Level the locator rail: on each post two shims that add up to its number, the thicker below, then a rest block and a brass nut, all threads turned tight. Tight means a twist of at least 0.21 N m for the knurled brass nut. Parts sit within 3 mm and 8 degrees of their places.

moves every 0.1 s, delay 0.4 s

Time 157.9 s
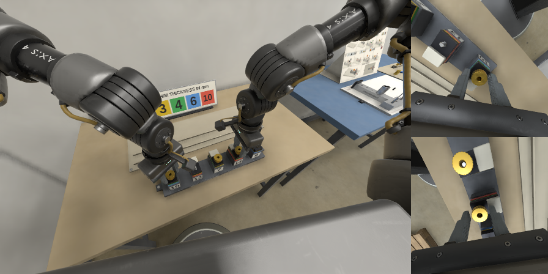C550 R531606320500600500448500586037e582499324 L472606296500600500456500410037e418511308 E490550

R500500500501443500500e500501500 L500500499500443500500e501496498
R500499500500442500500 L500500499500443500500
R500499500500443500500 L500500500500444500500
R500500500500444500500e500501501 L500500500500443500500
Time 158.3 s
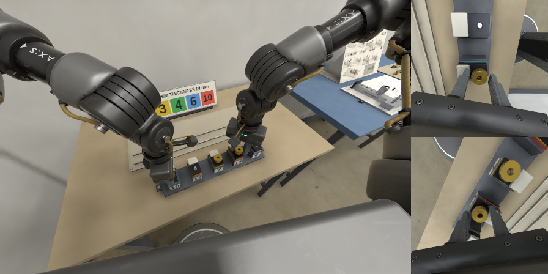C550 R531606320500600500402500520037e582501325 L472606296500600500537500407037e417511308 E490550

R500501500500444500500 L500500500500443500500
R500500500500443500500 L500500500500443500500e503495498
R500500499500443500500 L500500500500444500500
R500500499500443500500e500501500 L500499500500444500500
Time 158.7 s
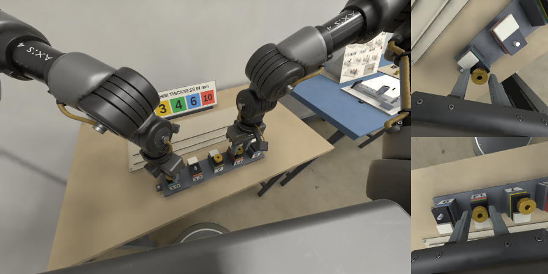C550 R531606320500600500420500440037e582501325 L472606296501600500594499465037e418510308 E490550

R500500500500443500500 L500500500500443500500
R500499500500444500500 L500500500500443500500
R500500500500443500500e501501500 L500500500500443500500e502497499
R500500500500443500500 L500500500500443500500
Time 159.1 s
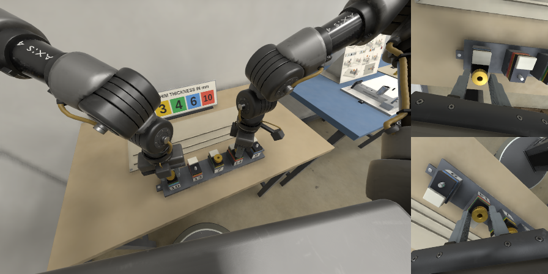C550 R531606320500600500491500400037e582502326 L472606296500600500589500546037e418508307 E490550

R500500500500444500500 L500500499500444500500
R500500500500444500500e501501501 L500500499500443500500e501497499
R500500500500445500500 L500500500500445499500
R500499500500462500500 L500499500500462499500
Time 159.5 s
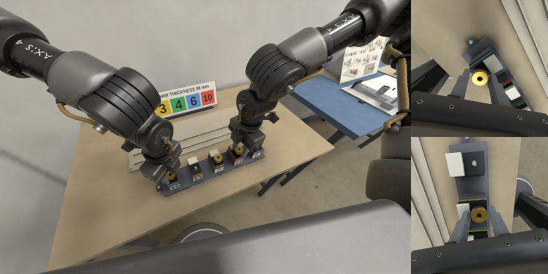C550 R531606320500600500568500427037e583502326 L472606296500600500525500597037e419507307 E490550

R500500500500483500500
R499500500 L500500500500497500500
hold
hold
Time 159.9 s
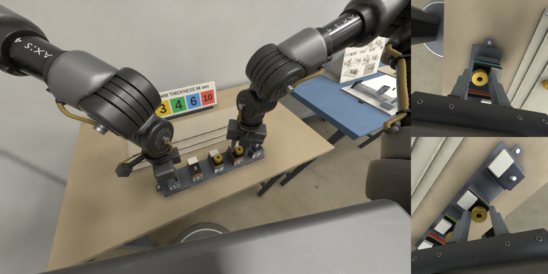C550 R531606320500600500600500497037e584503326 L472606296500600501448500586037e419507307 E490550

R500500500500501500463 L500500500500500500463
hold
hold
hold
